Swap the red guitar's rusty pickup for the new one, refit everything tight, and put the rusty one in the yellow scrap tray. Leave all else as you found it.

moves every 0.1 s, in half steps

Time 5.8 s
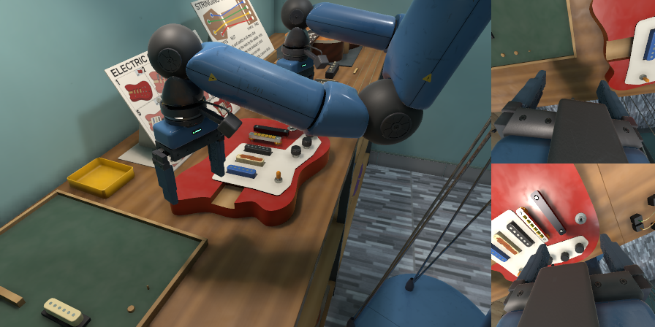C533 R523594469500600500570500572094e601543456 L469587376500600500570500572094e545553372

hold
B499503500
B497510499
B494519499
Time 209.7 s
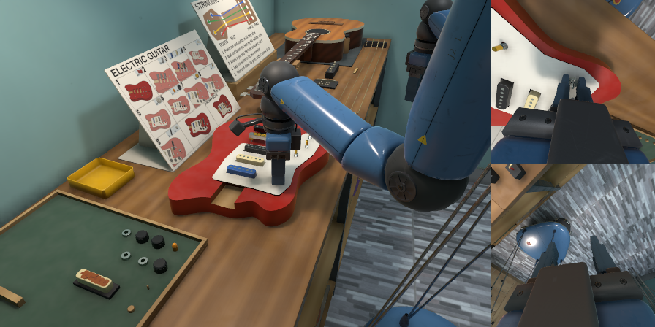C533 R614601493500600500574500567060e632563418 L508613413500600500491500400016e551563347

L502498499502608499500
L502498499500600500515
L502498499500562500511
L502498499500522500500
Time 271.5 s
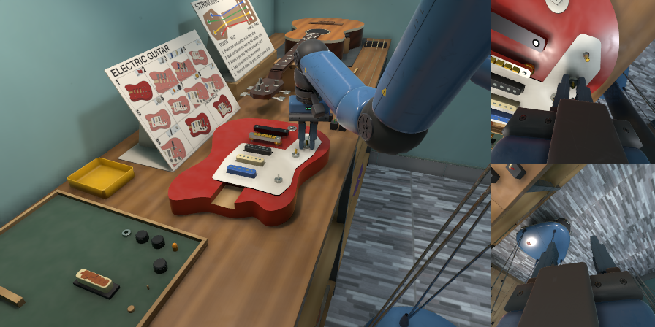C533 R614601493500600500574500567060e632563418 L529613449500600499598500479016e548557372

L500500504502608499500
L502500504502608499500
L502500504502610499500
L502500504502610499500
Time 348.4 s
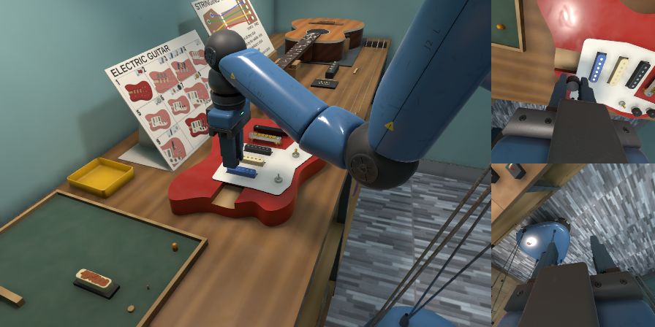C533 R614601493500600500574500567060e632563418 L486597411499600499539501592024e539560355

L601500582
L601502582
L598502581
L595502580
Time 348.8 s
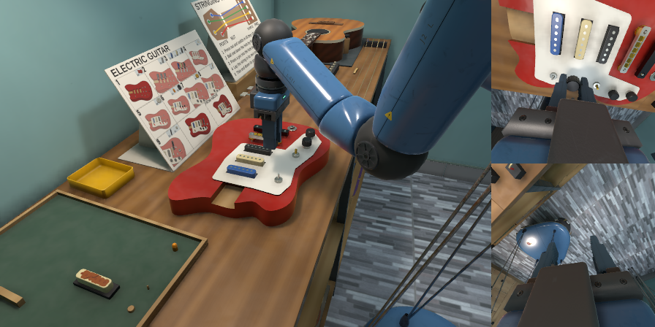C533 R614601493500600500574500567060e632563418 L508597429499600499539501592024e544560360

L588504572
L567510553
L542516533
L519514514
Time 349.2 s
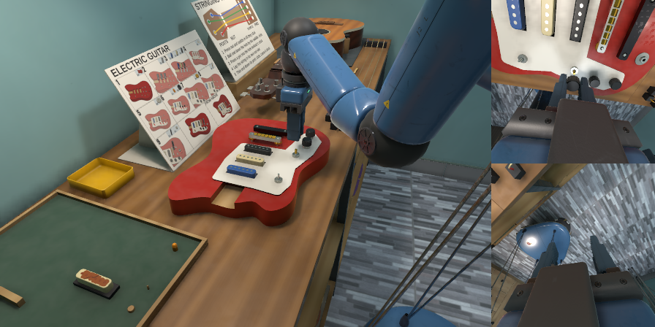C533 R614601493500600500574500567060e632563418 L521600439500600499539501592024e546559366

hold
L500500500
hold
L500502500
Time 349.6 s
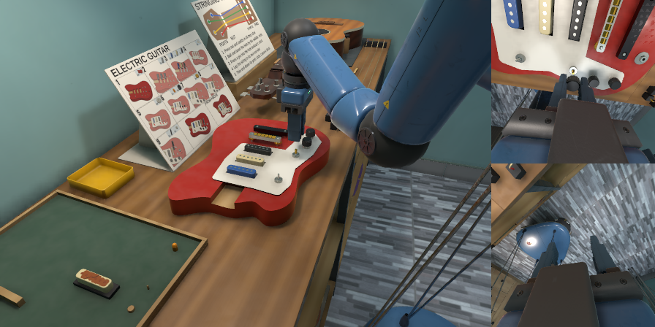C533 R614601493500600500574500567060e632563418 L521600439500600500539500592024e546559366

L500516500
L500532500
L502534499
L502528499
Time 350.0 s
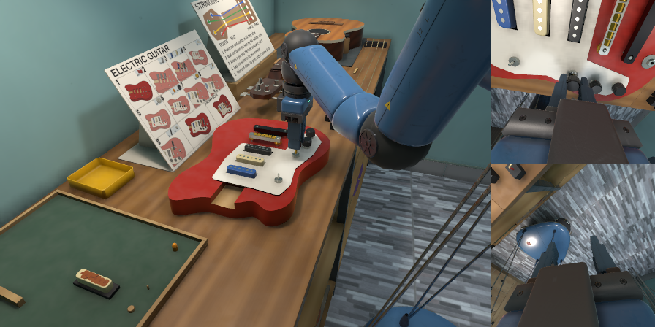C533 R614601493500600500574500567060e632563418 L521606439500600500540500592024e547559365

L500520500
L500518500
L500518500
L500516500
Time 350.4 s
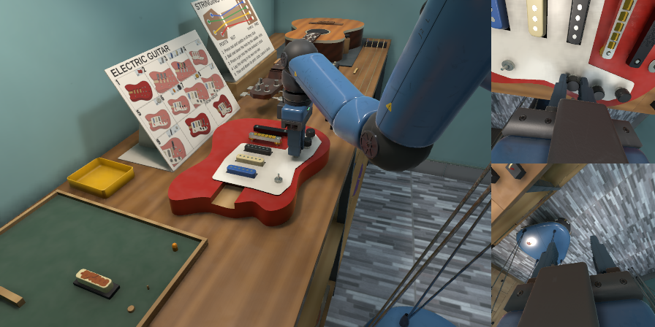C533 R614601493500600500574500567060e632563418 L521610439500600500540500592024e547559364

L500508500
hold
hold
L500500500
L500498500
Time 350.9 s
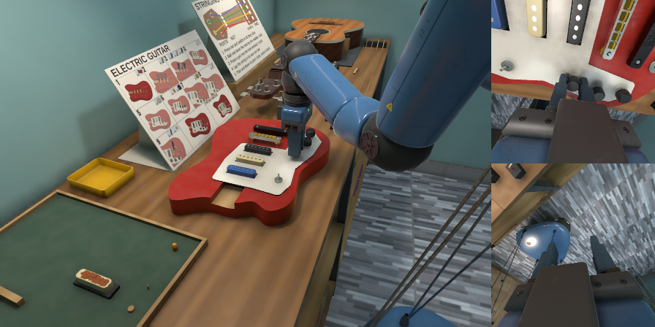C533 R614601493500600500574500567060e632563418 L521611439500600500539500592024e547559364

L500496500
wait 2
L500496500500500500514
L500496500500500500512
hold
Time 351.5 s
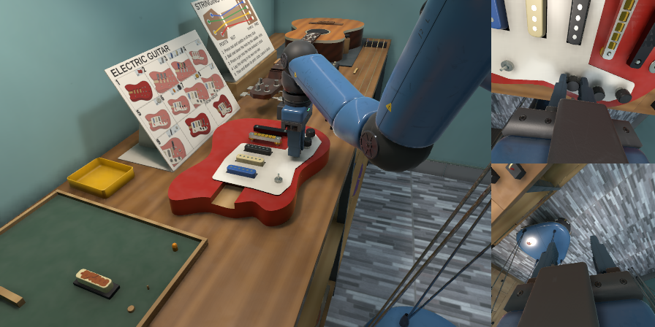C533 R614601493500600500574500567060e632563418 L521611439500600500540500592024e547559364

hold
hold
L500500500
hold
hold
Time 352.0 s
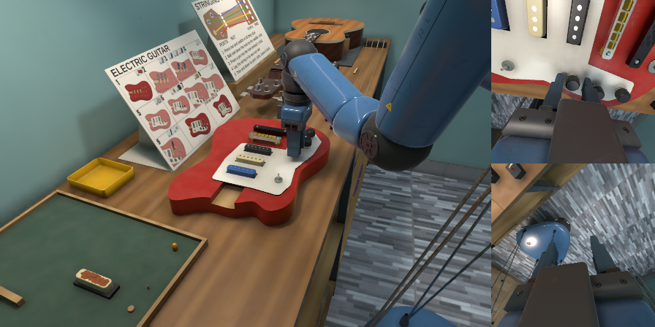C533 R614601493500600500574500567060e632563418 L521610439500600500539500592036e547559364

L500488500
L500476500
L500466500
L495464493500500500488
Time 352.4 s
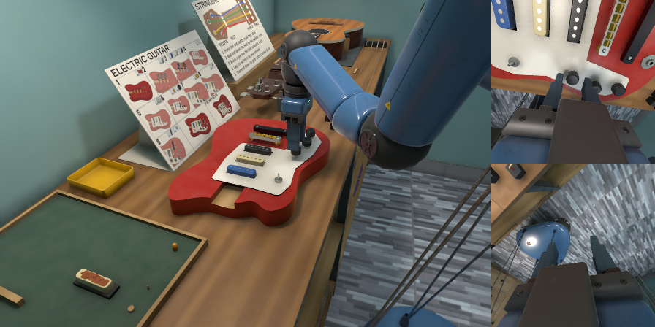C533 R614601493500600500574500567060e632563418 L521604439500600500540500592036e547559365

L471478471
L444494443
L423500423
L412500413
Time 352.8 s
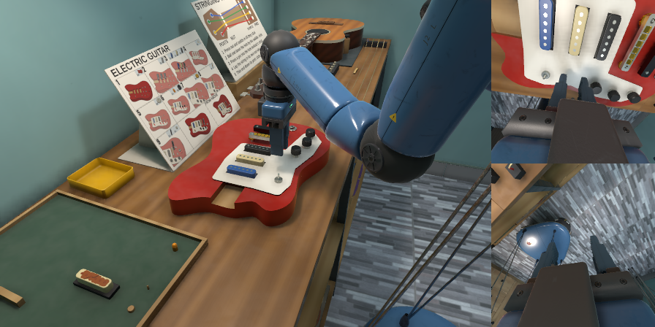C533 R614601493500600500574500567060e632563418 L507603426500600500539500592024e545561359

L411500409
L411500409
L409500410
L409498410
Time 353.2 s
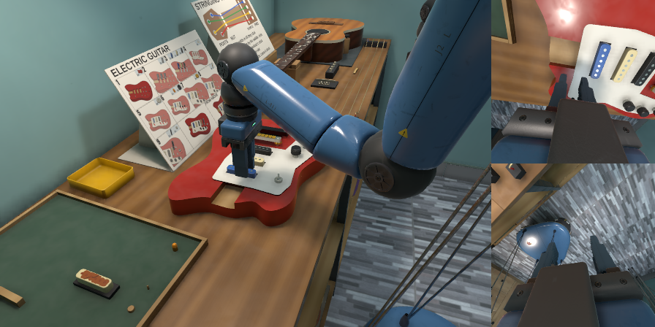C533 R614601493499600500574500567060e632563418 L490603408501600500539499592024e543562352

L409500410
L407502411
L407506411
L410514412
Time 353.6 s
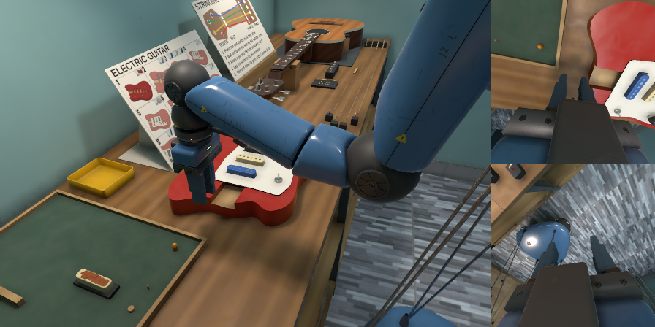C533 R614601493500600500574500567060e632563418 L467604386501600500539499592024e537561349

L420534420
L431552433
L455552458
L480544482
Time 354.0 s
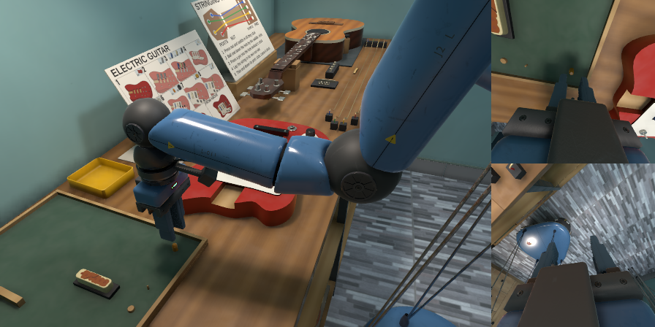C533 R614601493500600500574500567060e632563418 L455613374501600500539499592024e530559347

L494526496
hold
hold
hold
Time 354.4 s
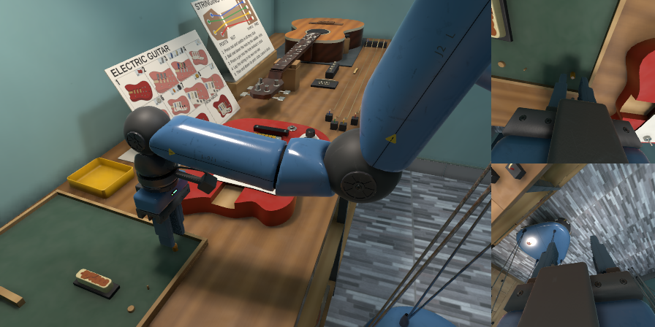C533 R614601493500600500574500567060e632563418 L455616374500600500540500592024e530559347

L500518500
L500536500
L500536500
L500524500
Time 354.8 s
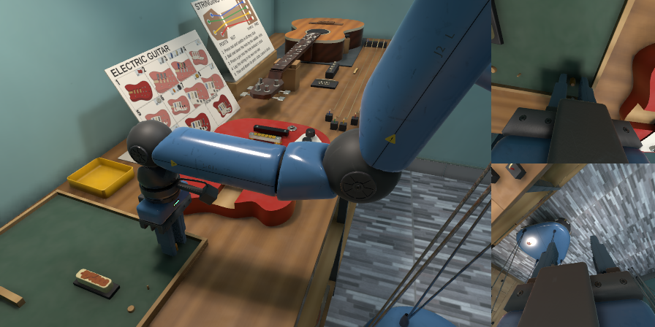C533 R614601493500600500574500567060e632563418 L455622374500600500540500592024e530559347

L502512499
hold
hold
L500498500500500500476
hold
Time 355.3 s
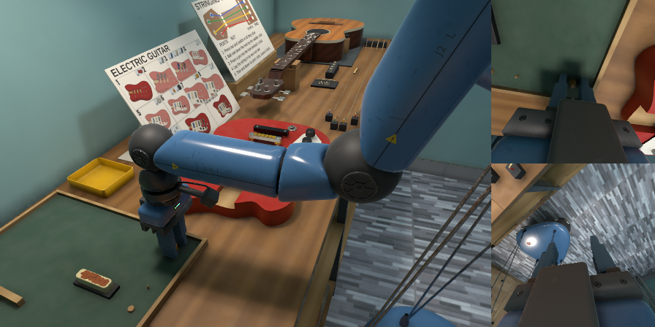C533 R614601493500600500574500567060e632563418 L455623374500600500540500592024e530559347

hold
L500500500
hold
hold
hold
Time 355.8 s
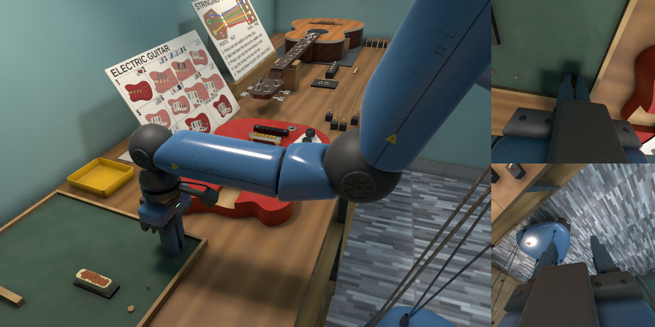C533 R614601493500600500574500567060e632563418 L455623374500600500540500592009e530559347

hold
L500488500
L500472500
L503450503
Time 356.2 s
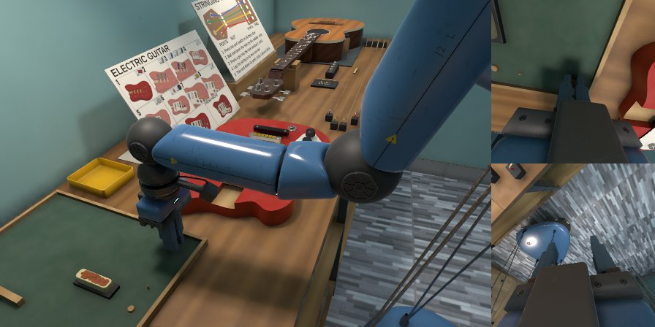C533 R614601493500600500574500567060e632563418 L455619374500600500540500592009e530559347

L512430508
L533416523
L555414540
L577434555
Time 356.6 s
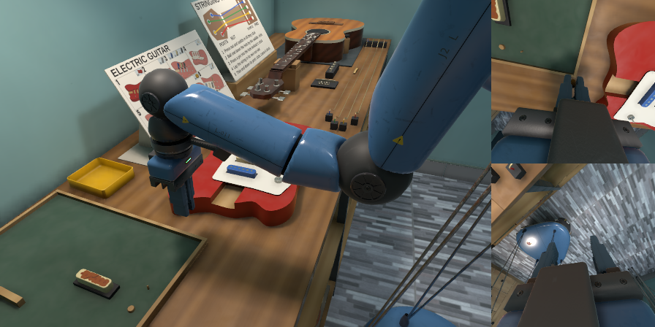C533 R614601493500600500574500567060e632563418 L461603379499600500539500592009e534560348

L590458567
L597480573
L599496574
L601504573
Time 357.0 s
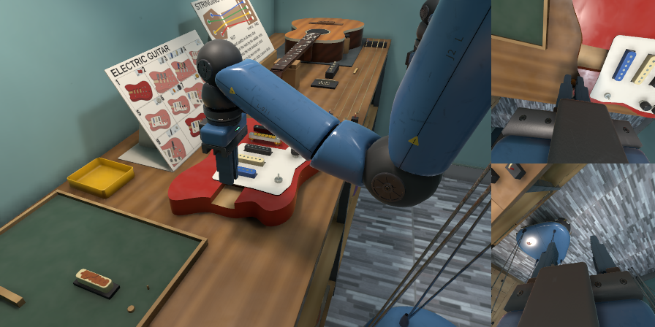C533 R614601493500600500574500567060e632563418 L485597396499600499539501592009e543562348

L601504573
L597504573
L587506566
L565510547
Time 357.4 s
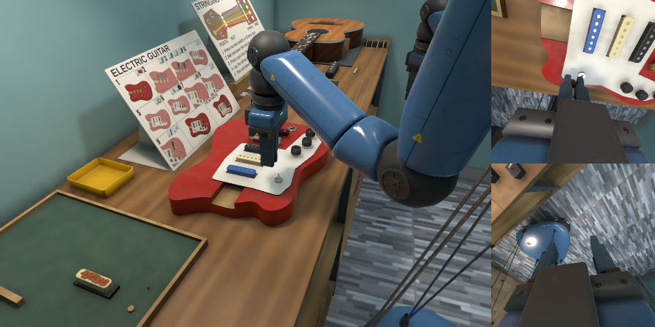C533 R614601493500600500574500567060e632563418 L505598411499600499540501592009e549563348

L540512529
L519508514
hold
hold
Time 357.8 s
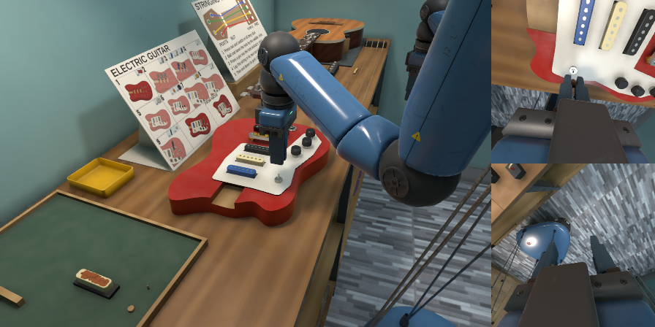C533 R614601493500600500574500567060e632563418 L508600413500600500539500592009e549563349

hold
L502516499
L503532501
L503534501
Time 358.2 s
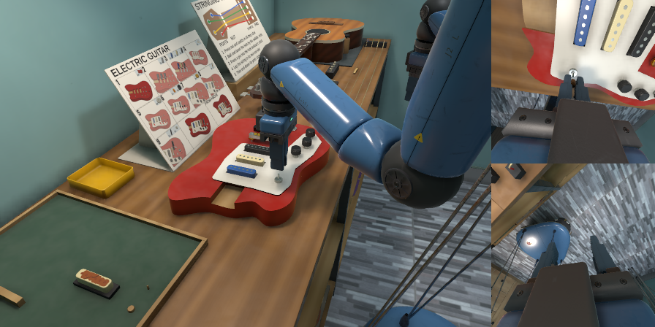C533 R614601493500600500574500567060e632563418 L508604413500600499539500592009e550563348

L500528500
L499524498
L500520500
L500518500
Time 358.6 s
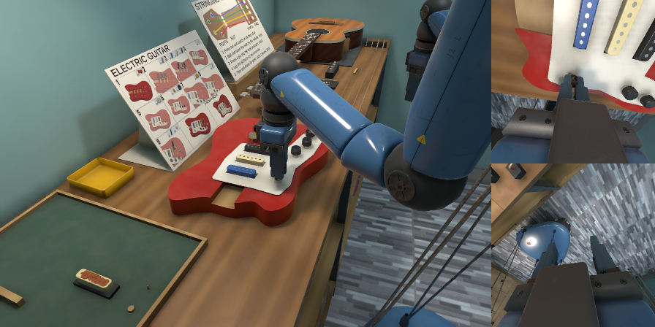C533 R614601493500600500574500567060e632563418 L508609413500600500539500592009e550563347

L500516500
L500514500
hold
hold
L500502500
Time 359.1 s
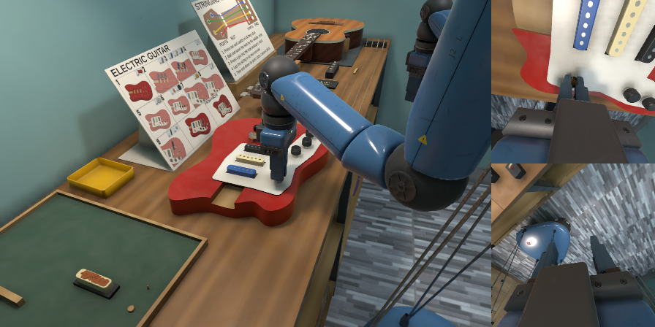C533 R614601493500600500574500567060e632563418 L508611413500600500539500592009e551563347

L500498500
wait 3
L500498500500500500514
hold
hold
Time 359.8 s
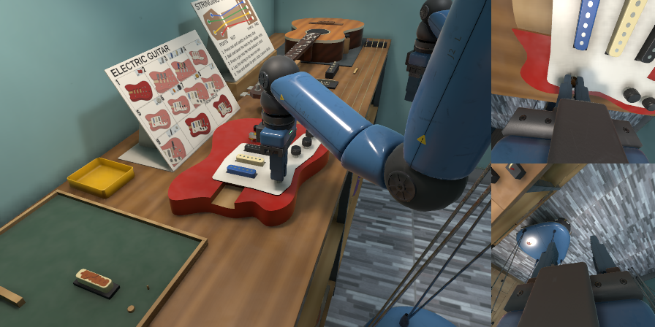C533 R614601493500600500574500567060e632563418 L508611413500600500540500592009e551563347

hold
hold
hold
hold
hold
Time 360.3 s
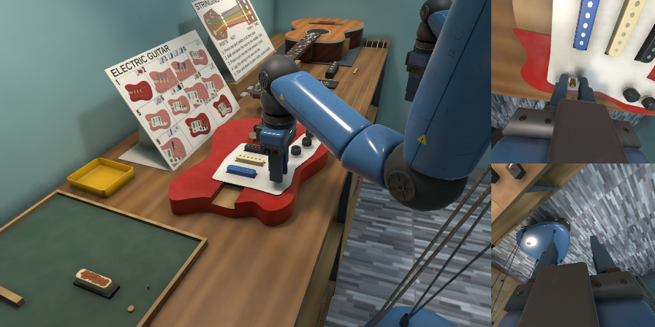C533 R614601493500600500574500567060e632563418 L508610413500600500540500592023e551563347

L500488500
L502474499
L500466500
L496464495500500500512
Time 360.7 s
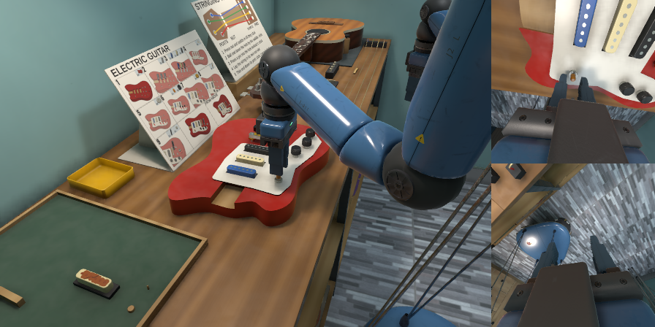C533 R614601493500600500574500567060e632563418 L508605413500600500540500592023e550563347

L469476476501500502500
L441492455502500506500
L419500438505500511500
L407500430507500517500
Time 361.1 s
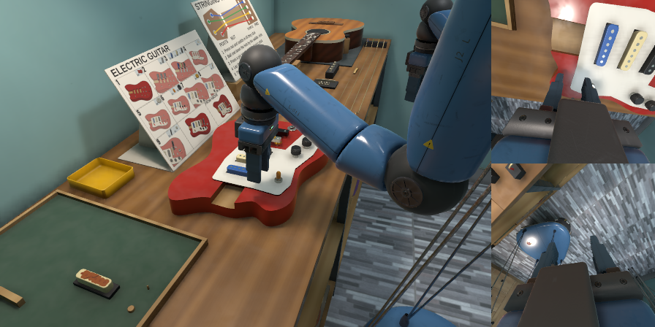C533 R614601493500600500574500567060e632563418 L494603403494600503540500592035e550563345

L402500425509500522500
L401498426511500528500
L399498427512500530500
L399498429510500530500
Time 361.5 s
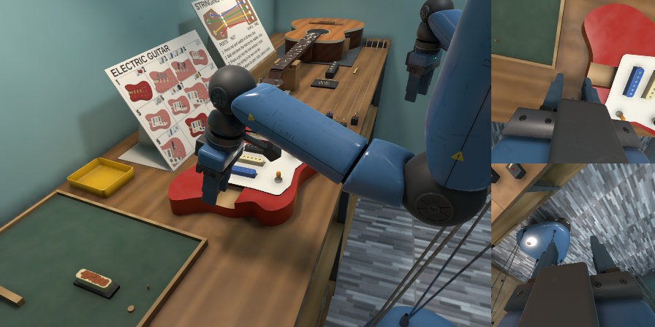C533 R614601493499600500574500567060e632563418 L472602387475596512540499592035e553563340

L399498429510500529500
L399496427511498528500
L399496427512498530500
L399496427510500530500
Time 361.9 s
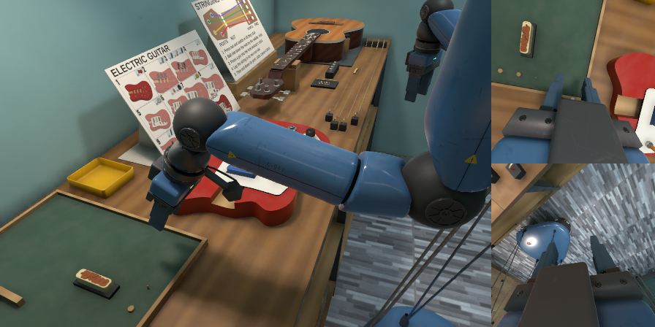C533 R614601493500600500574500567060e632563418 L450602371456588520540499592035e552563339

L399502427510500530500
L402510430512500530500
L411524435511498528500
L423536443508498525500
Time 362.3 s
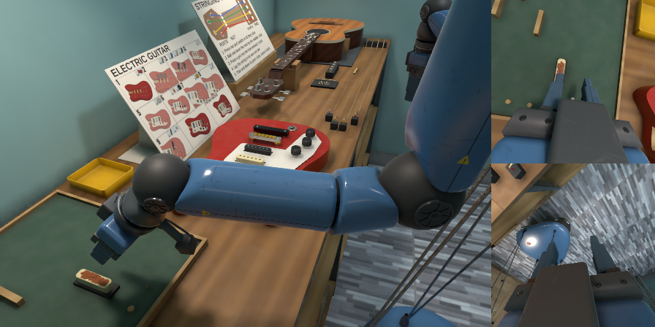C533 R614601493500600500574500567060e632563418 L429606356439575527540499592035e546563339

L453540463505500517500
L478536483505500511500
L494522496502498506500
hold
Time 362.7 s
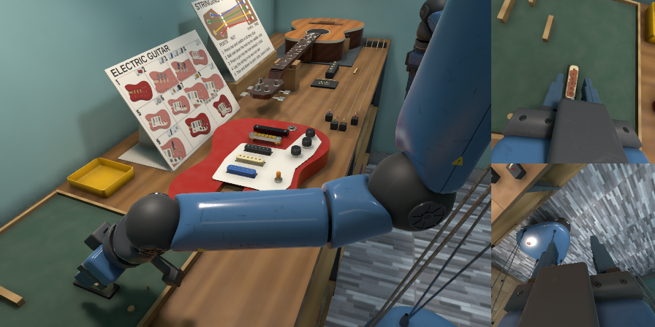C533 R614601493500600500574500567060e632563418 L424612352434570528539500592035e542563338

hold
hold
hold
R500504500
R500512500e500512500 L500498500e500512500
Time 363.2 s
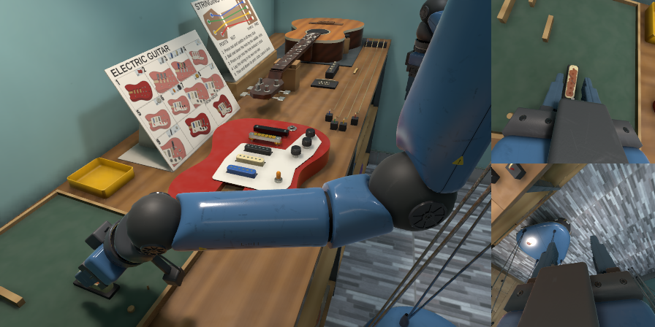C533 R614601493500600500574500567060e632563418 L425612352434570528539500592035e543563338

R500520500e501524502 Le502524499
R500526500e499530503 Le502530499
R500530500e501532502 Le502532499
R500534500e500536500 Le500536500
